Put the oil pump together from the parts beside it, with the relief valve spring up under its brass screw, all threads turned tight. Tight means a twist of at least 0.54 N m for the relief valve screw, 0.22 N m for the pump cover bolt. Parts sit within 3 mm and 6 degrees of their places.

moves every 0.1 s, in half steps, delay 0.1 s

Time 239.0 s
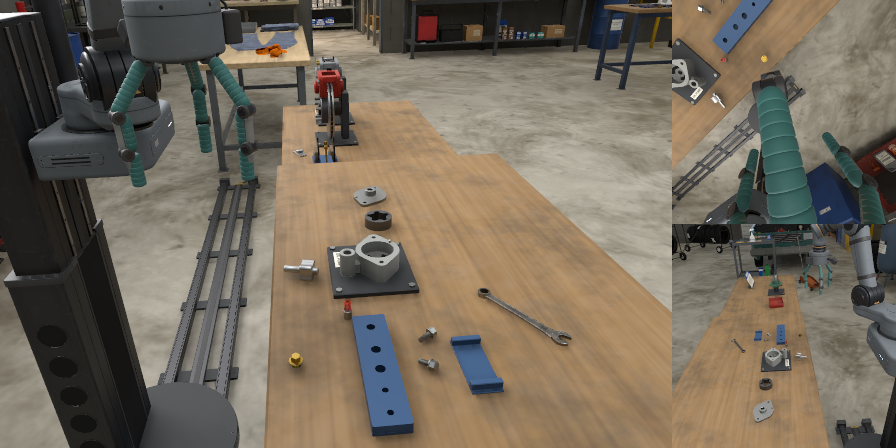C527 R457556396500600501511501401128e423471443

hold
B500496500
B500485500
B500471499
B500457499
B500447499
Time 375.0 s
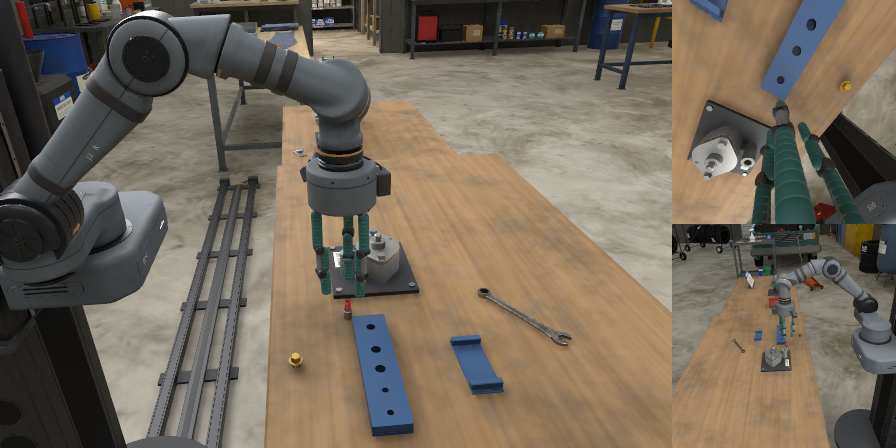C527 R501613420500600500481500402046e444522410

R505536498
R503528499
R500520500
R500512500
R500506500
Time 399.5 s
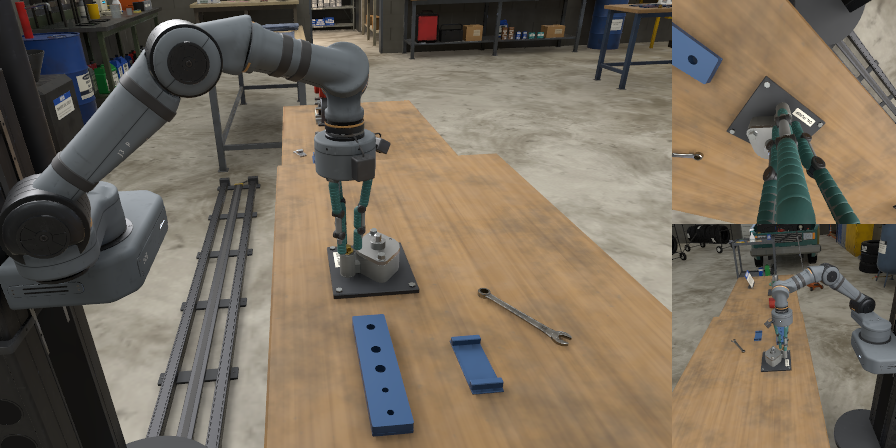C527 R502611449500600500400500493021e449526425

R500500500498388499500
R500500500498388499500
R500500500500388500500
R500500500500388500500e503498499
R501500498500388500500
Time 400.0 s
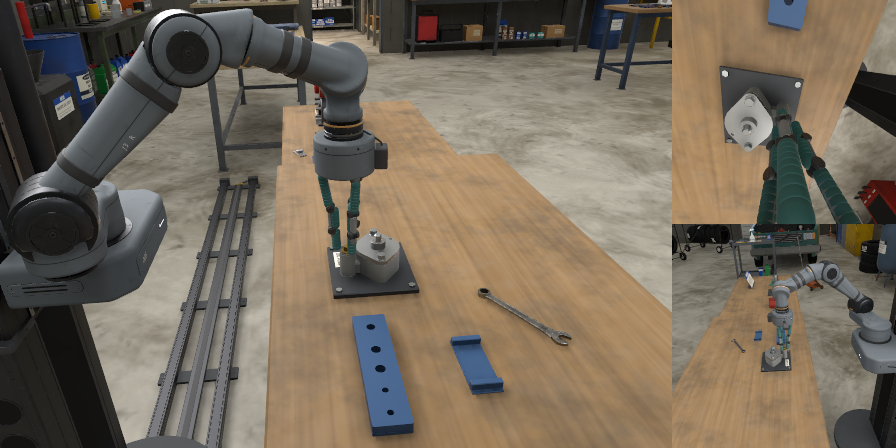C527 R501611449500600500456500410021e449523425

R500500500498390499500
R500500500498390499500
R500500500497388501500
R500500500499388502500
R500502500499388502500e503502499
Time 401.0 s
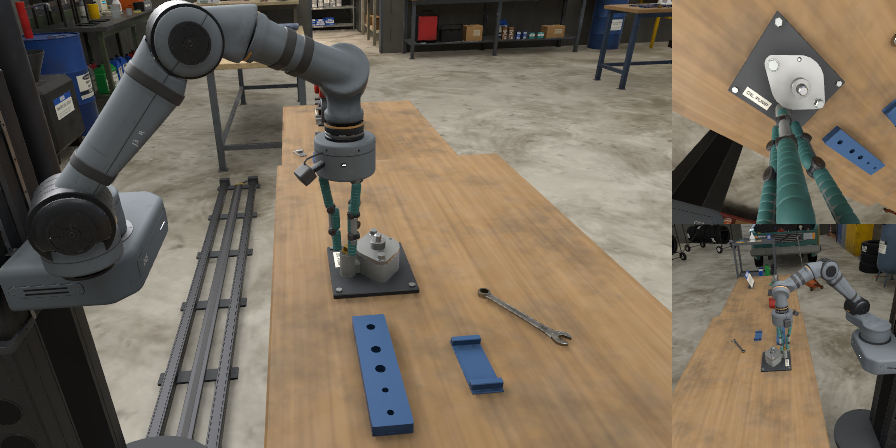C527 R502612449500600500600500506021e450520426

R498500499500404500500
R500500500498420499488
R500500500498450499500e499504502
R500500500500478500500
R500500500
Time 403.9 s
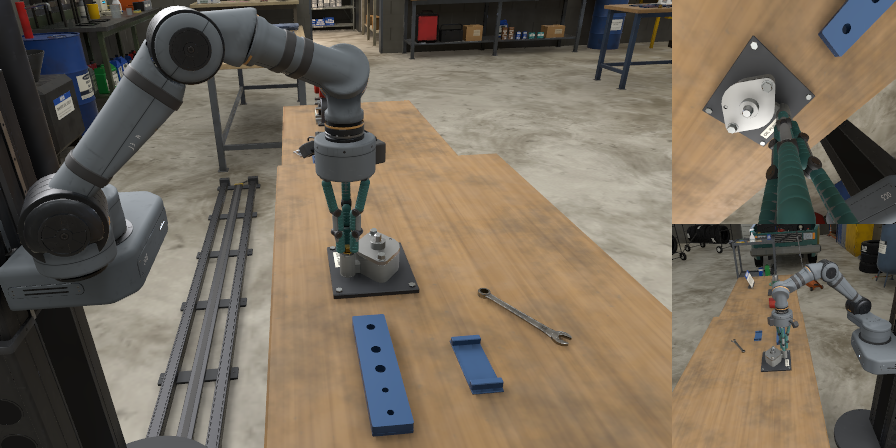C527 R502612449500600500491499400012e450522426

R500498500503612499500
R500498500501612498500
R500498500500610500500
R500498500500612500500
R500498500500612500500e490526498
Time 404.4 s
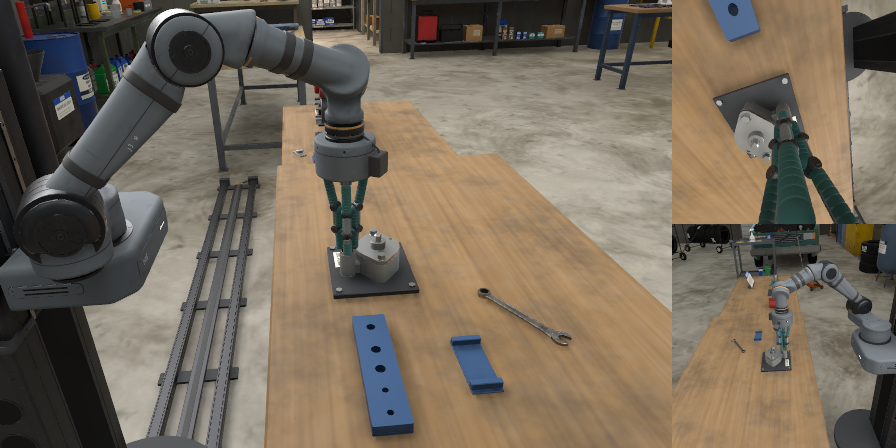C527 R502612449500600500410500457012e450523426

R500498500501612498500
R500498500503612499500
R500498500502612501500
R500498500500612500500
R500498500500610500500e496512500
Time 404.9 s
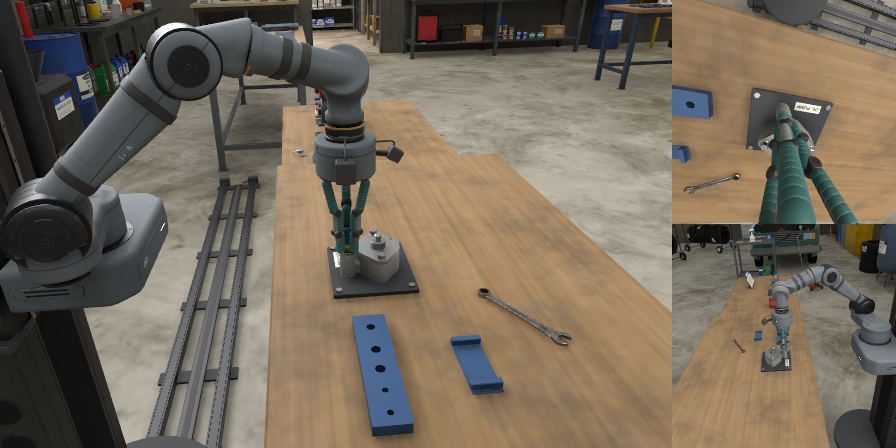C527 R502612449500600500418500557012e449527425

R500498500500600500500
R500498500500584500510
R500496500500548500509
R500494500500508500500
R498496499500466500500
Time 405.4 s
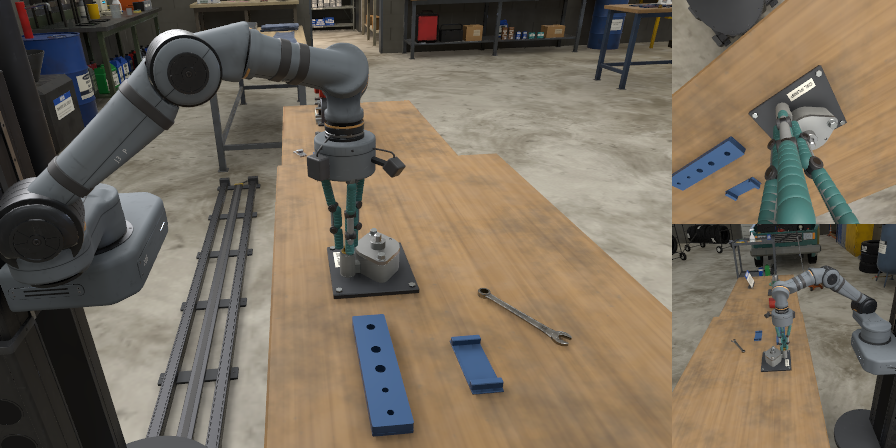C527 R502612449500600500474500596019e448529425

R500500500500432500500
R500500500500408500500e500498500
R500502500500396500500
R498502499500390500500
R499500502498388499500
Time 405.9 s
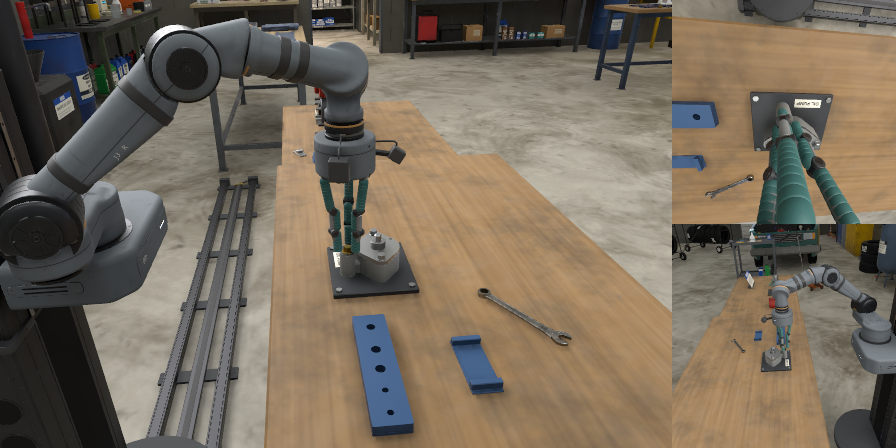C527 R502611449500600500415500553021e448528425

R502500501498388499500
R500500500500388500500
R501500498500388500500e503498499
R500498500500388500500
R500498500498388499500
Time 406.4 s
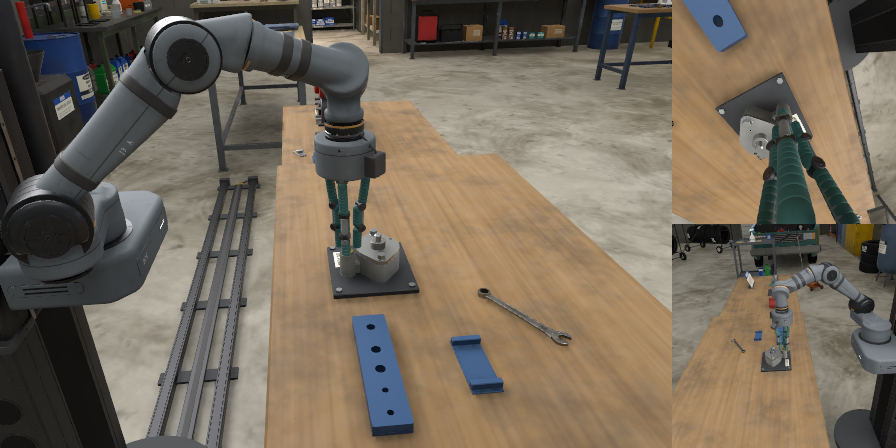C527 R502612449500600500412500453021e449525425

R500500500498390499500
R500502500499388502500
R500500500499388502500
R500500500500388500500e502500501
R498500499500388500500
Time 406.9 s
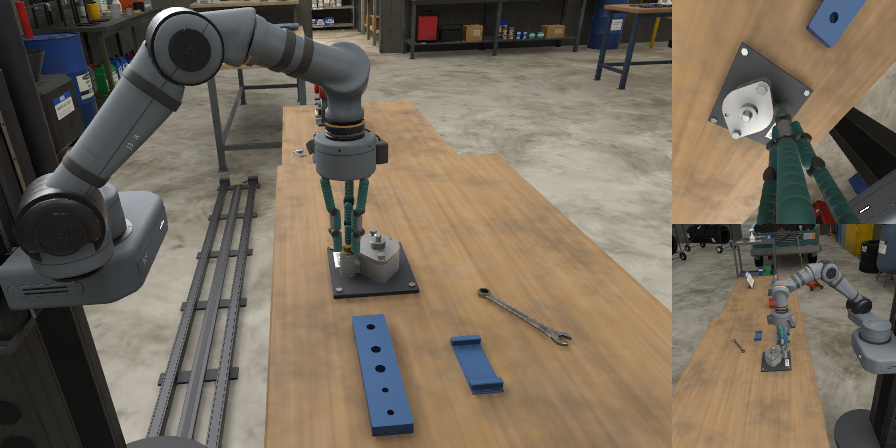C527 R502611449500600500496500400021e450522426

R498500499498388499500
R502500501498388499500
R502502501500388500500
R500502500500390500500
R498500499500390500500
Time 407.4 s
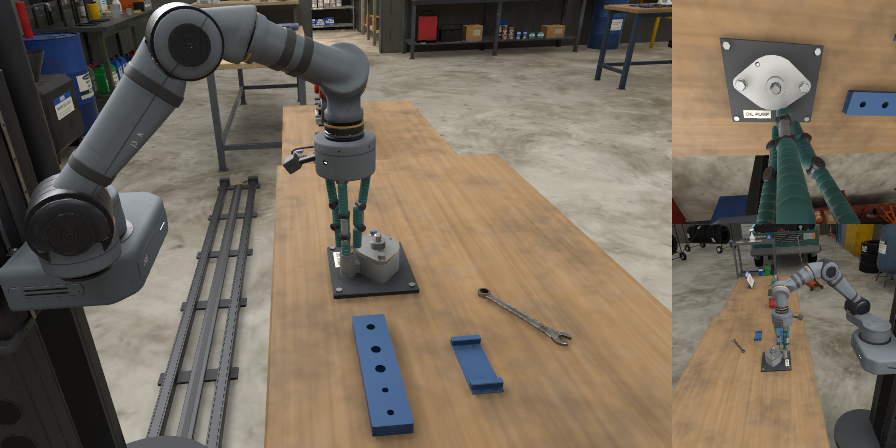C527 R502612449500600500585500447021e450521426

R500500500498388499500e500502500
R500500500498388499500
R500500500498390499500
R500500500500402500500
R500502500499420502488
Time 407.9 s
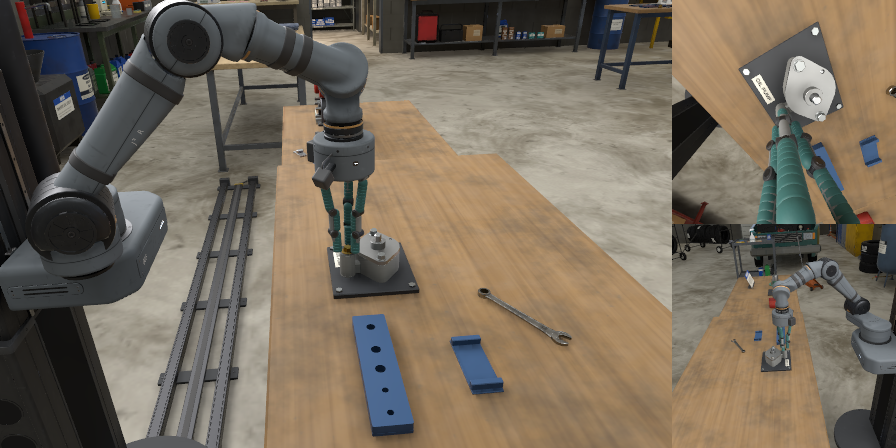C527 R502612449501600500590499545021e450520426

R500502500497450501500
R500500500498480499500
hold
R500498500500500500500
hold
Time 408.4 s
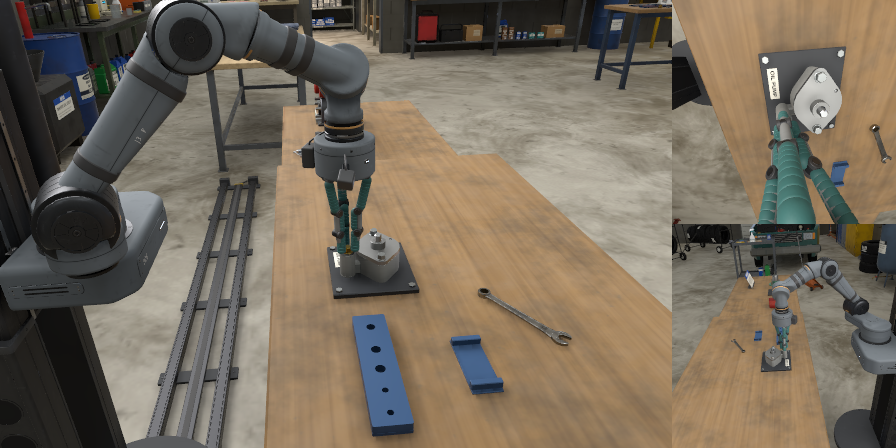C527 R502612449500600500572500570013e450519426

R500498500500500500496
hold
hold
R500498500500536500500
R500498500500572500500
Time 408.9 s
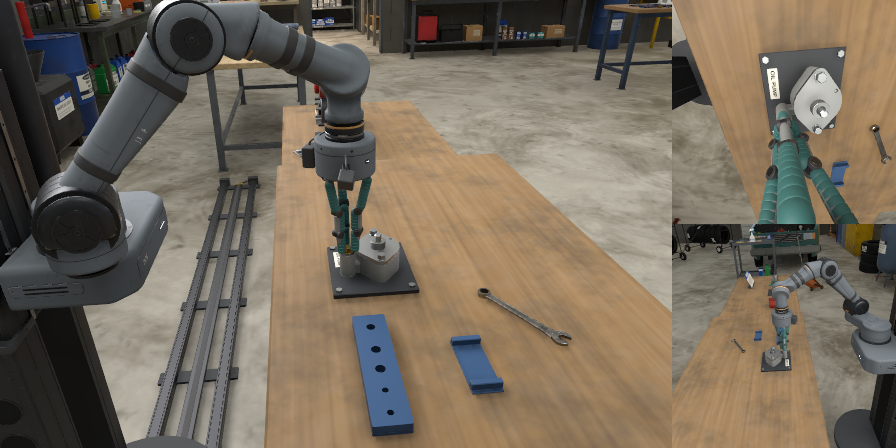C527 R502612449500600500574500568012e450519426

R500498500501596498500e496506498
R500498500503606499500
R500498500502610501500
R500500500502612501500
R500500500500612500500e497510497
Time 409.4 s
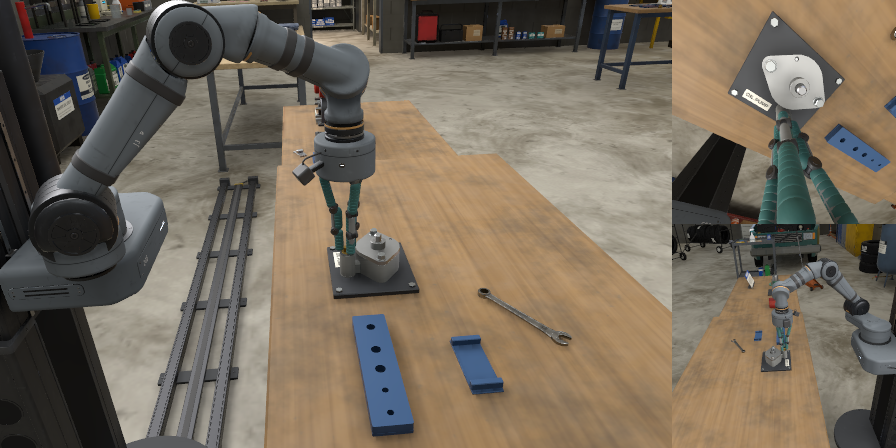C527 R502612449500600500598500481012e450520426

R500500500500612500500
R500500500503612499504
R500500500503612499500
R500500500500612500500
R500500500500612500500
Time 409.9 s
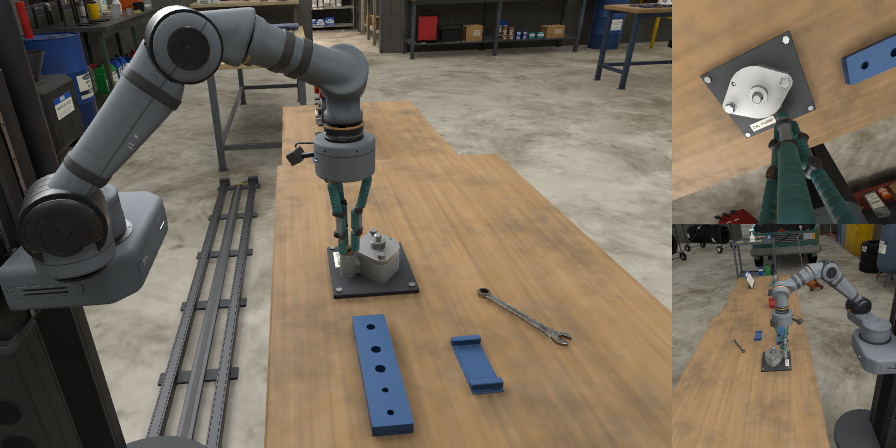C527 R502612449500600500532500405012e450522425

R500500500500612500500
R500500500502612501500e496512498
R500500500502612501500
R500500500501612498500
R500500500501612498500
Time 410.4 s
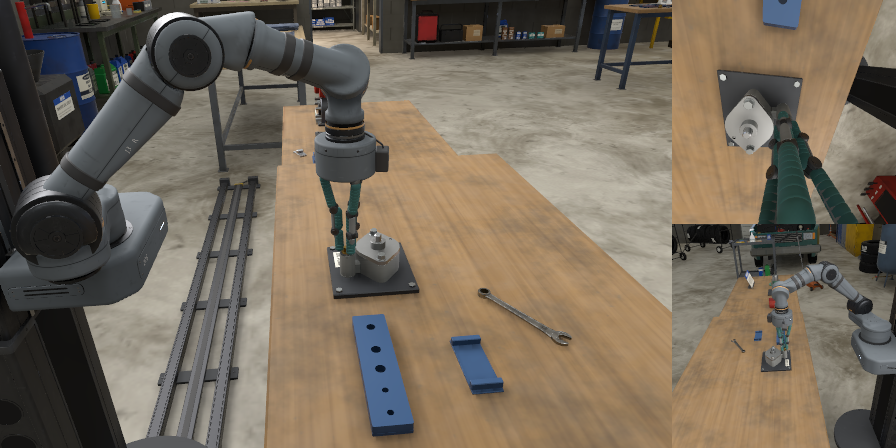C527 R502612449500600500434500425012e450524426

R500500500500612500500e496510498
R500498500502610501500
R500498500502612501500
R500500500500612500500e496510500
R500500500500612500500
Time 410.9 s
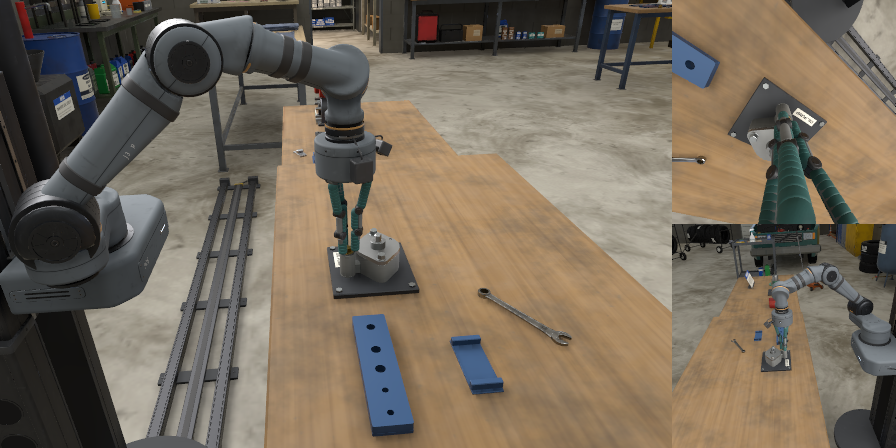C527 R502612449500600500402500519012e449526425

R500500500500612500500
R500500500500610500500
R500500500500600500500e496514500
R500498500500584500510
R500498500500548500509
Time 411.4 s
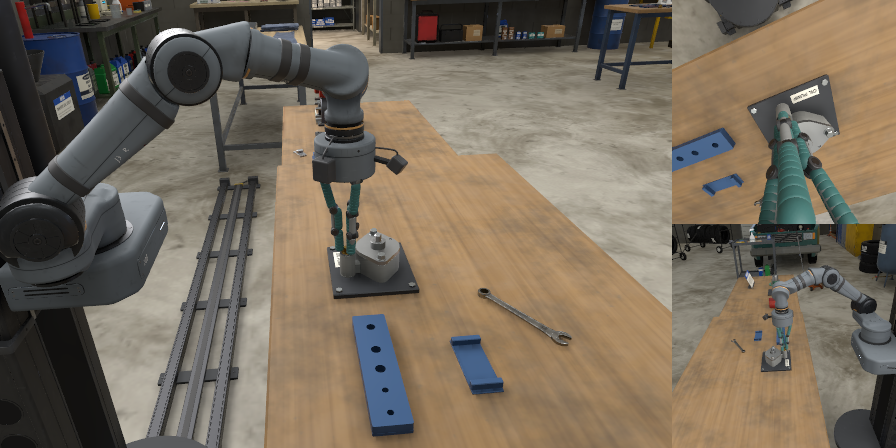C527 R502612449500600500461500592012e448529425

R500496500500508500500
R500498500500466500500
R500500500500432500500
R500500500500408500500
R500500500500396500500
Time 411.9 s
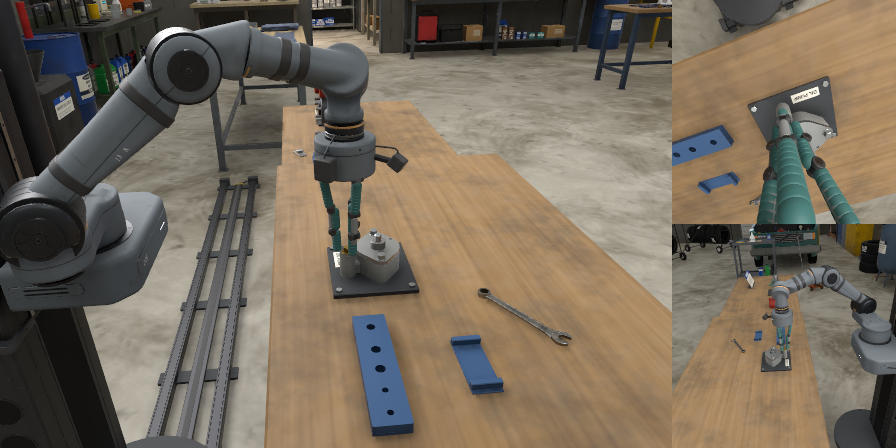C527 R502612449500600500443500582021e448529425

R500500500500390500500
R500500500500388500500e500498500
R500500500498388499500
R498500499498388499500
R500500500500388500500
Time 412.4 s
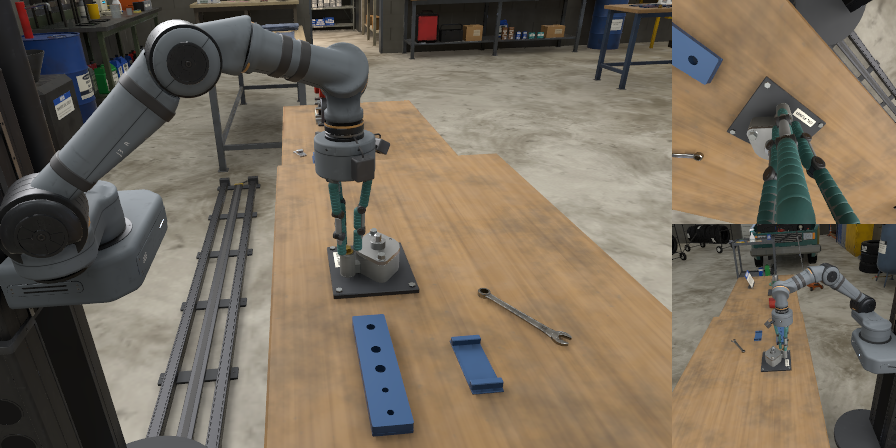C527 R501612449500600500400500493021e449526425

R501500498500388500500
R500500500500388500500
R499498502500388500500e503496499
R500500500498388499500
R500500500498390499500
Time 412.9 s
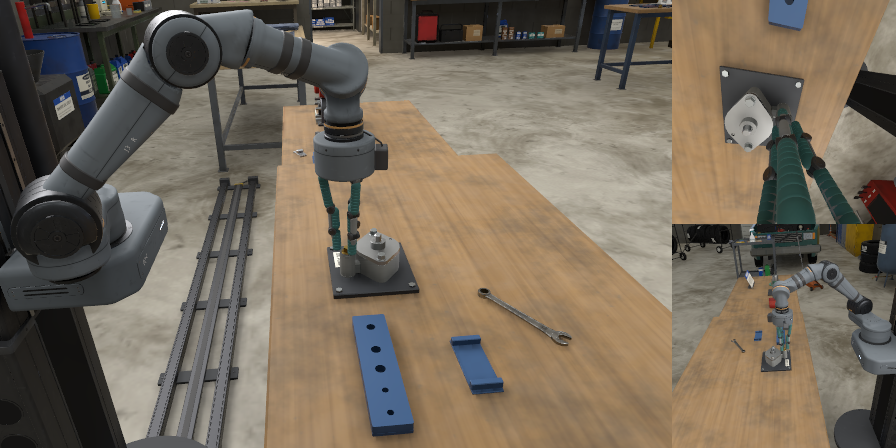C527 R501612449500600500456500410021e449523425

R500498500497390501500
R500502500499388502500
R502502501500388500500
R500500500500388500500
R498500499498388499500e502500501
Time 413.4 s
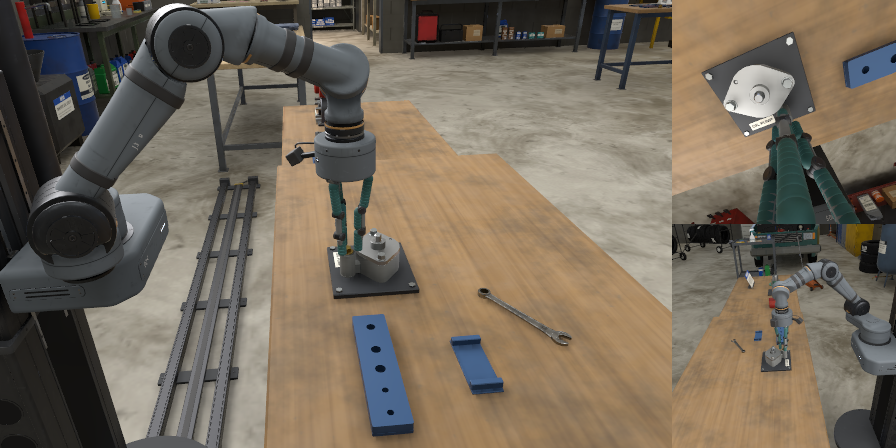C527 R502612449500600500555500417021e450521426

R500502500498388499500
R500502500500388500500
R500500500500388500500
R500500500498388499500
R500500500498390499500
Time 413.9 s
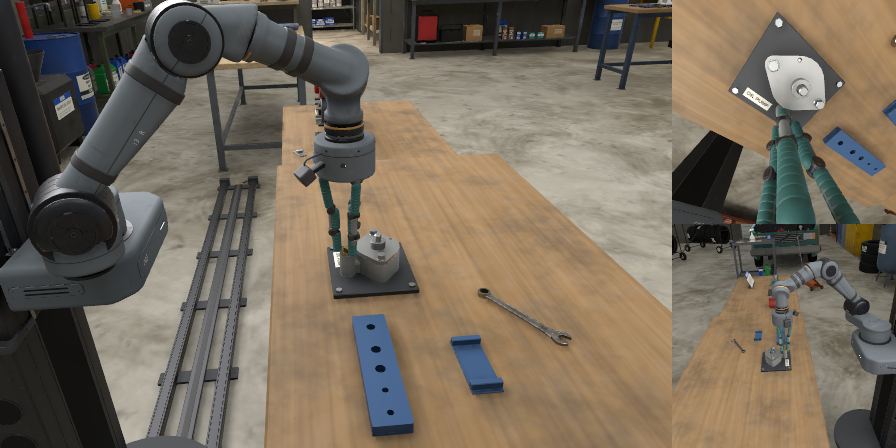C527 R502612449500600500600500506021e450520426

R500500500498402499500e500506500
R500502500497420501479
R500500500500452500500
R500500500500480500500
hold
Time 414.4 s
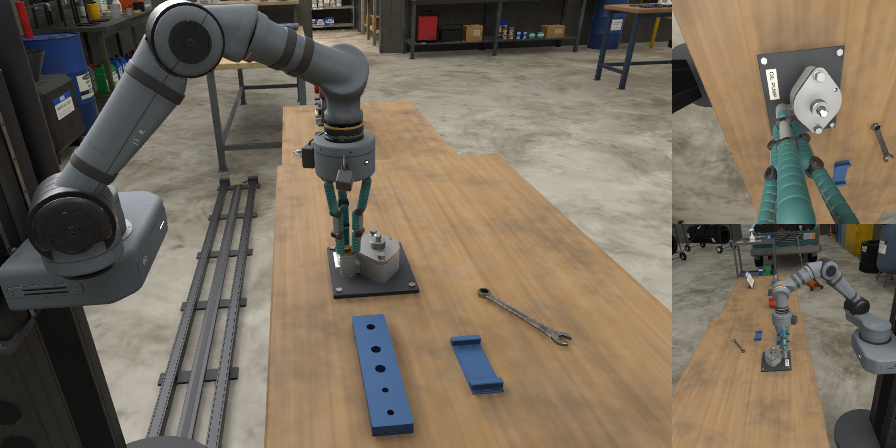C527 R502612449500600500572500569014e450520426

R500500500
hold
hold
hold
hold
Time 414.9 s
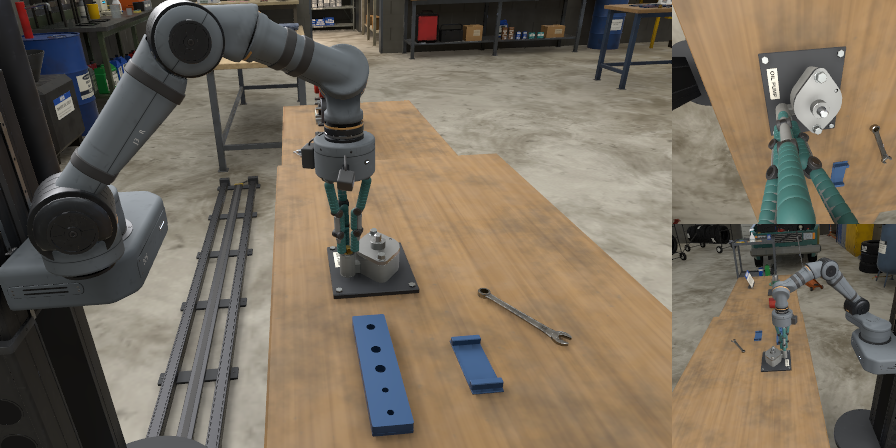C527 R502612449500600500572500570012e450520426

hold
hold
R500502500
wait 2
R500502500500542500500
R500502500502584501500
R500502500502604501500
R500502500502610501500
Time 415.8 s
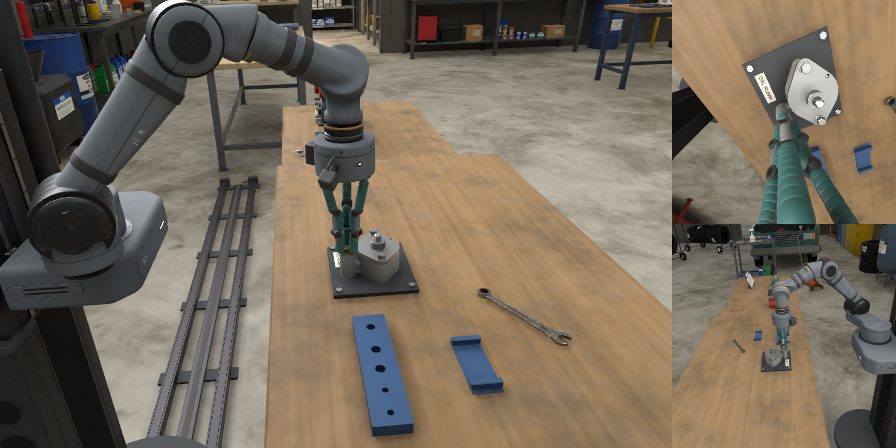C527 R502612449500600500593500536012e450520426

R500502500500612500500
R500502500500612500500
R500502500502612501500e499510497
R500502500502612501500
R500502500502612501500
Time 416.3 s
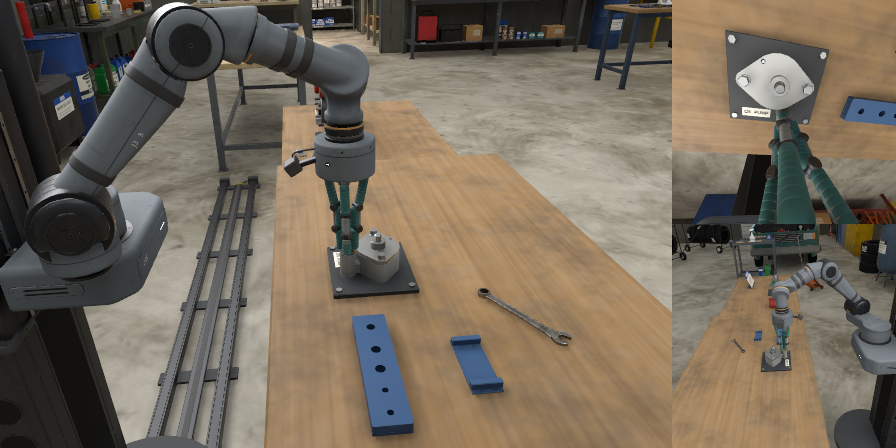C527 R502612449500600500578500437012e450521426

R500502500500612500500
R500502500500612500500e497508497
R500502500503610499500
R500502500503608499500
R500502500500600500500
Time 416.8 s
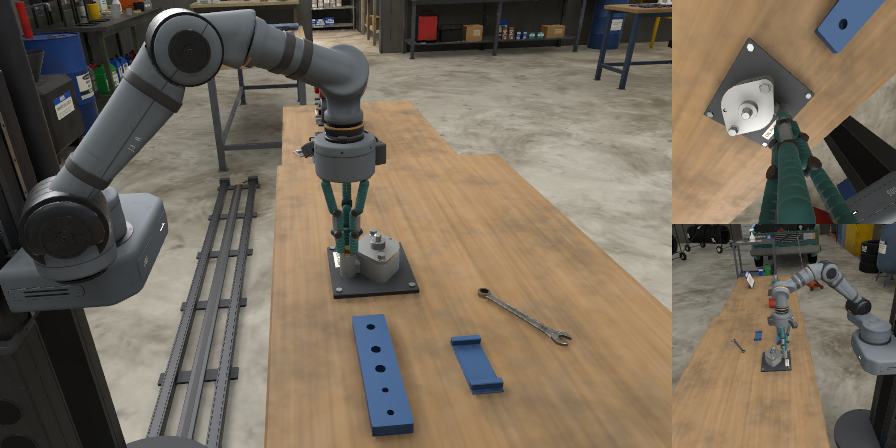C527 R502612449500600500486500401012e450523426

R500502500500576500500
R500502500500552500500
R500502500500542500500
R500502500500540500500
R500502500500540500500
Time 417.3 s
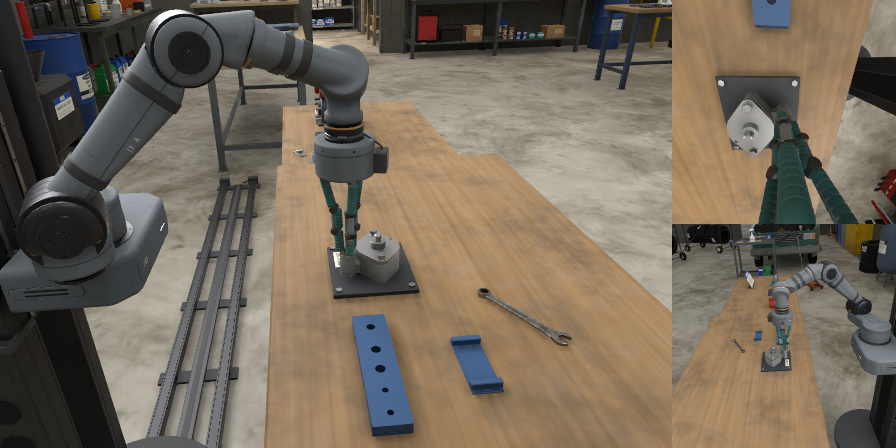C527 R502612449500600500432500426012e449523426

R500502500502538501500e496514498
R500502500502538501500
R500502500500540500500
R500502500500540500500
R500502500500538500500
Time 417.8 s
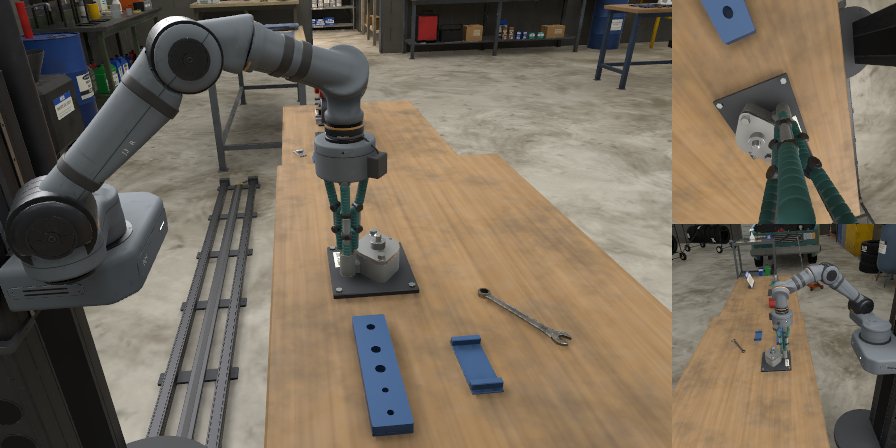C527 R502612449500600500411500455012e449525426

R500500500500490500500
hold
hold
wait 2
R500502500
R500508500
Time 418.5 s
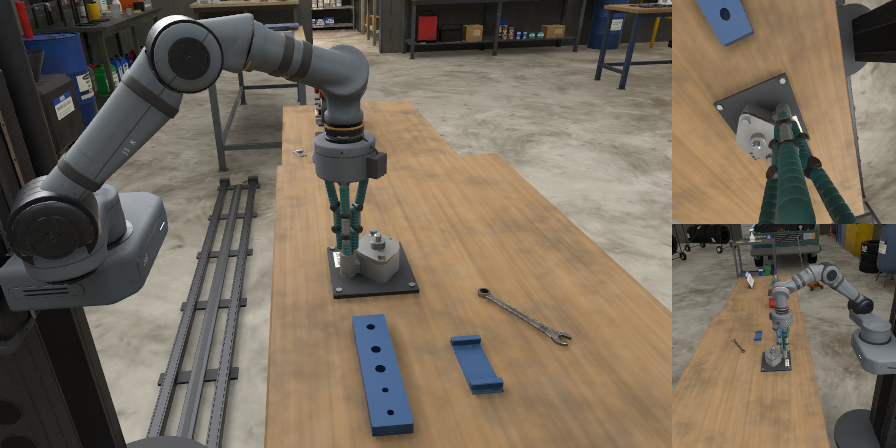C527 R502612449500600500411500455012e449525425

R500514500
R500520500
R500524500
R500528500
R500530500499502502500
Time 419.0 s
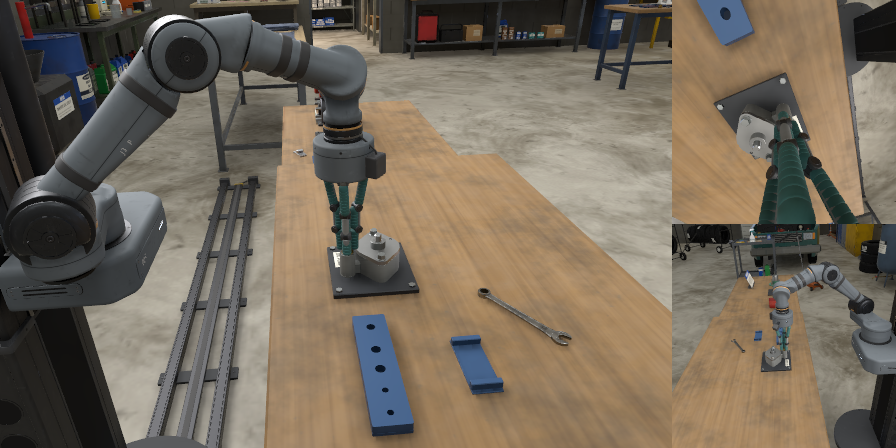C527 R502612449501600500411501454012e449525425

R500532500498512504500
R500530500498520504500
R500528500499524502500
R500530500499526502500
R500530500501528503500
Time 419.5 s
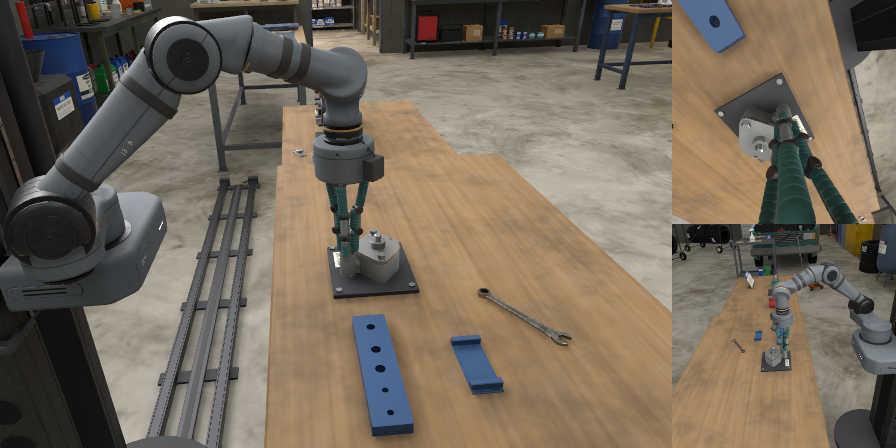C527 R502613449501600500406501466012e449525426

R500532500501524503500
hold
R500532500499508502500
hold
hold
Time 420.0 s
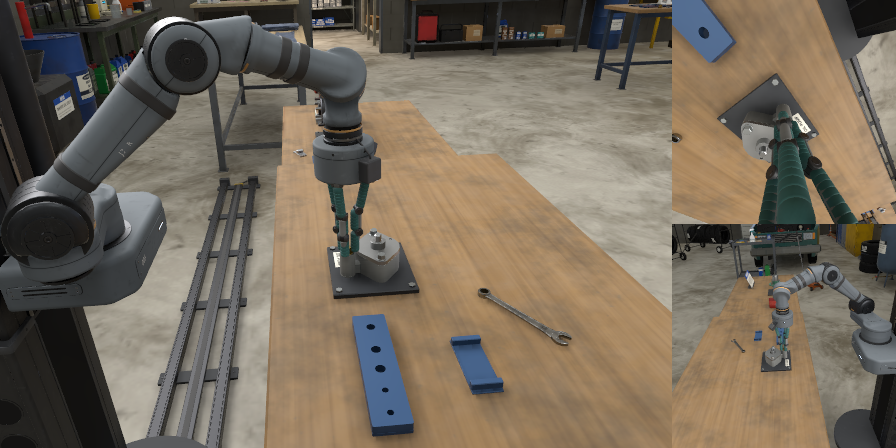C527 R502613449501600500403501477012e449526426

R500532500498506504500
R500532500498512504500
R500532500499516502500
hold
hold
R502498501499504502514
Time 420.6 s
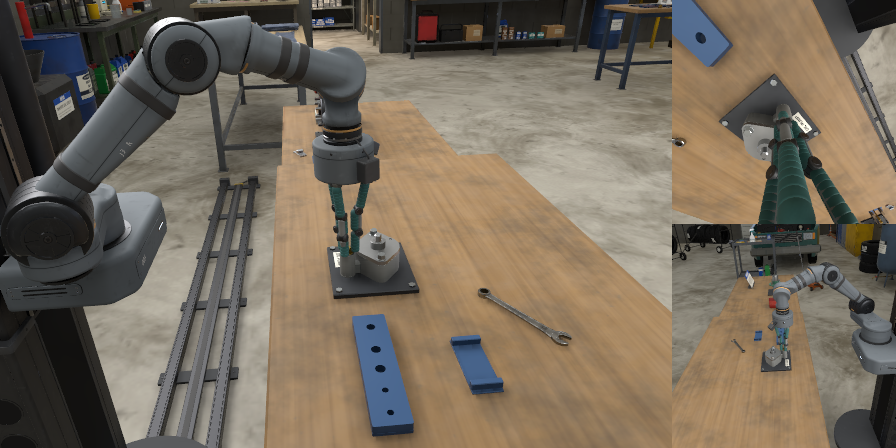C527 R502613449501600500402501482012e449526426

R502492501500504504518
R500474500
R492454499
R481436498501502498500
R469426497500502500540
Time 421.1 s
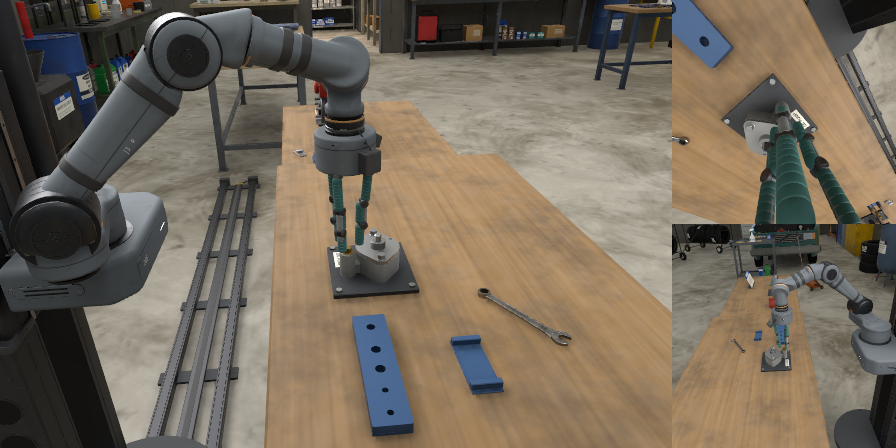C527 R501608449499600500401499483031e449523425

R453418497500500500540
R444416497500500500540
R446424498499500502539
R455436498
R470456498
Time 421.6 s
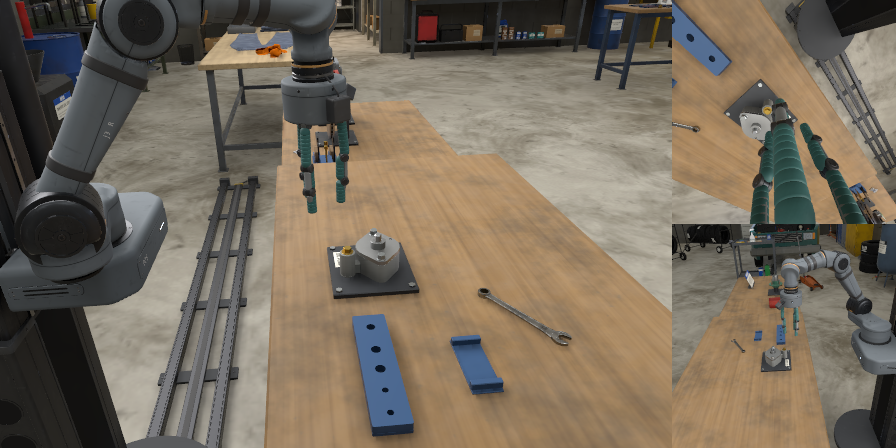C527 R489586449501600501401501484058e436513421

R481474498
R489490500
R497498501
hold
hold
